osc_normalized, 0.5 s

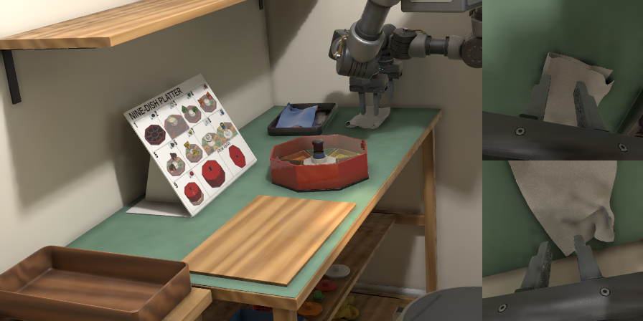R 456 -254 55, 8 -7 -99, 96 26 5, 30. L 407 -83 54, 10 -14 -99, 96 27 6, 31. Base. Camera -870 1877 695, 65 -69 -31, -74 -66 -10

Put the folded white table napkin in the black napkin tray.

[-0.015, -0.006, -0.004, 0.000, 0.000, 0.000, 0.46, -0.006, -0.005, -0.005, 0.002, 0.007, 0.000, 0.44, 0.000, 0.000, 0.000]
